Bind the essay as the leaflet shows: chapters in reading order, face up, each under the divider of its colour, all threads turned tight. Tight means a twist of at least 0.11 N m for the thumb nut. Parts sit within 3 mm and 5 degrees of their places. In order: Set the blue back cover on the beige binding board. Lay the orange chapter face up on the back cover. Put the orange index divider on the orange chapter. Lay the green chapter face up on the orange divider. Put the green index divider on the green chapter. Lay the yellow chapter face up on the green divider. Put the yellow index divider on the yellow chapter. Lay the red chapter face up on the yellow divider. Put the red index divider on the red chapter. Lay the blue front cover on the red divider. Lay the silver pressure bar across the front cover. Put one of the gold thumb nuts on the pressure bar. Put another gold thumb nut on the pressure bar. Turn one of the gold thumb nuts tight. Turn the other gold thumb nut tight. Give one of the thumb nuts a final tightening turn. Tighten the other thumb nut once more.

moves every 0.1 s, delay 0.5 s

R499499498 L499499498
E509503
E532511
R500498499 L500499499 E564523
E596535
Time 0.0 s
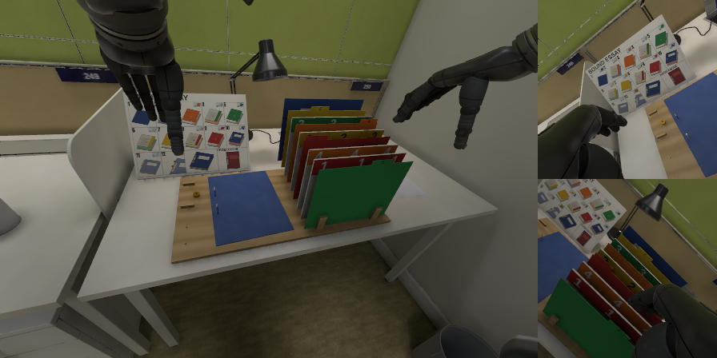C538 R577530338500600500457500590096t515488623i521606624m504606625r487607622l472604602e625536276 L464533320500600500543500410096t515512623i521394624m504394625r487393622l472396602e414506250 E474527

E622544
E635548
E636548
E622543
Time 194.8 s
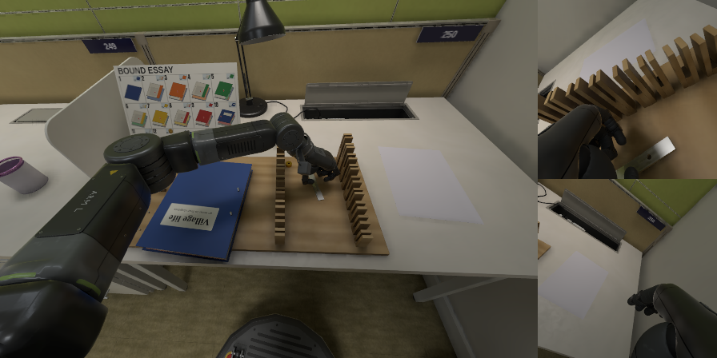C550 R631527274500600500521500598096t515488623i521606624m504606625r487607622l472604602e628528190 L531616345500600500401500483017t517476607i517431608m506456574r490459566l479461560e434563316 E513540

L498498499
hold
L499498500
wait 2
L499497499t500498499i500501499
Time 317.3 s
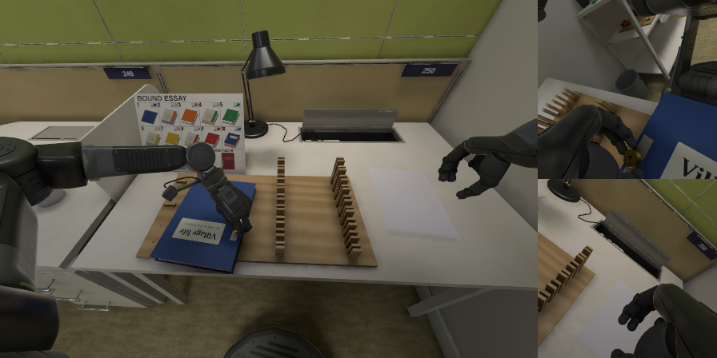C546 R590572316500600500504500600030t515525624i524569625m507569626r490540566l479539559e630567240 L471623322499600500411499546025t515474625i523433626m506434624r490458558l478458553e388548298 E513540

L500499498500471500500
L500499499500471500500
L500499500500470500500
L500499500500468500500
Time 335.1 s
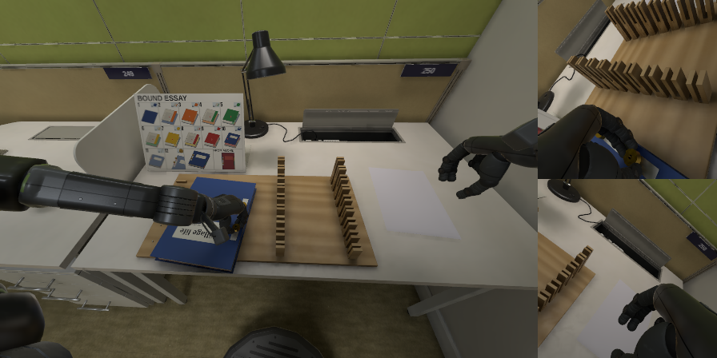C546 R590572316500600500504500600030t515525624i524569625m507569626r490540566l479539559e630567240 L471623322499600499426499433014t516467624i523438625m506439625r490457556l478458551e383541292 E513540

L499499500501520500500t499497499i499502499r500500501l501501501e501506502
L499500500500520500500t499496499i499503499r500500502l501501502e494519500
L499500499500521500500t499495498i499504498m500502499
L499499499500522500500t499494498i499505498e496525501
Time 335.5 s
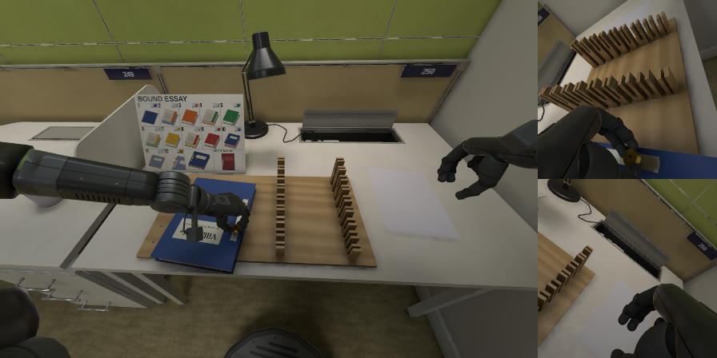C546 R590572316500600500504500600030t515525624i524569625m507569626r490540566l479539559e630567240 L471623322499600500408499461014t515468624i524438625m506439625r490457556l478458551e386533293 E513540

L500499500500531500500t500493498i499506498m500503498r500500499l500499499e501531506
L499499499500543500500m501503499
L499499499500549499500t500491498i499507498m500504499r500499498
L500499499500551500500t501489497i499508498m500506498
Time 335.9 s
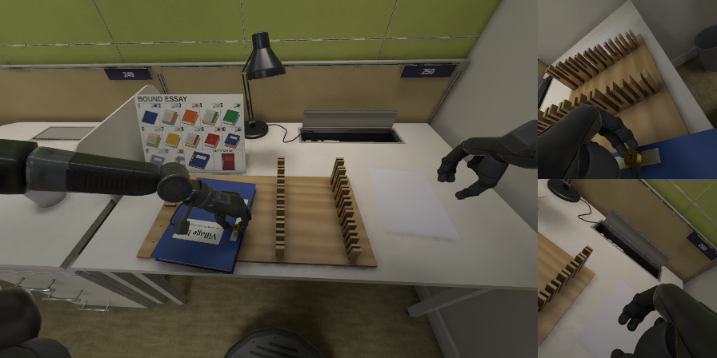C546 R590572316500600500504500600030t515525624i524569625m507569626r490540566l479539559e630567240 L471623323499600500400499490014t515468624i523437625m506439625r490458558l478459552e385538294 E513540

L500499499500552500500t500493498i499506498m500504498e537505529
L499499499500550500500i499505499m500503499
L499499499500542501500t499494499m501502500
L499499499500531501500t498494499m501501500e525499514
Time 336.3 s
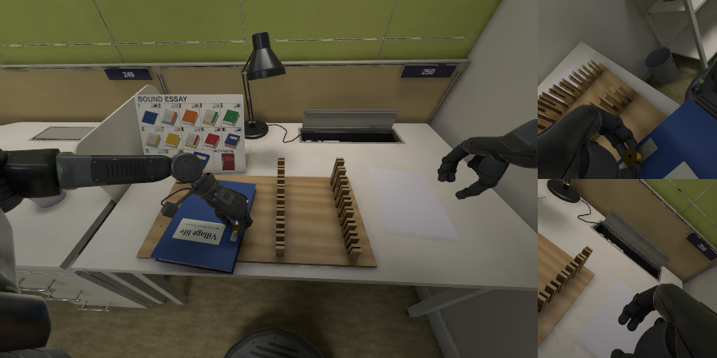C546 R590573316500600500504500600030t515525624i524569625m507569626r490540566l479539559e630567240 L471623323500600500416500554013t515467624i523438625m506439625r490457556l478458551e389549300 E513540

L498499498500517500500
L498499499500506500500t497494498i500504499m500501499
Lt497495498i500503499
Lt497497498i500502499m500500499r500501501
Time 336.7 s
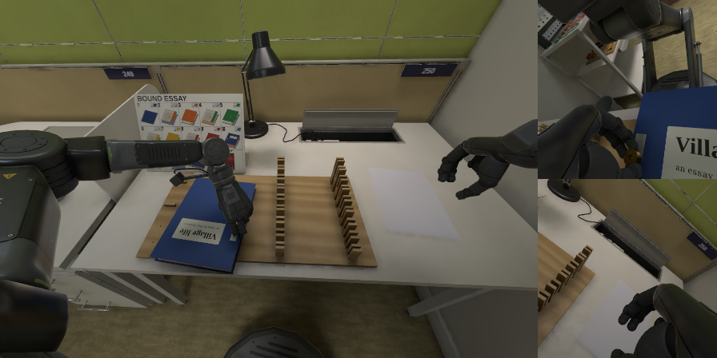C546 R590572315500600500504500600030t515525624i524569625m507569626r490540566l479539559e629567239 L471623323500600500467500594014t516468624i523438625m506440625r490457556l478458551e403550310 E513540

Lt497498499l501501501
Lt499499500i500501500m500501500l500500501
Lt501500500i500499500m500501500r500499499l500499500
Lt501500500i500498500m500499500l500499499
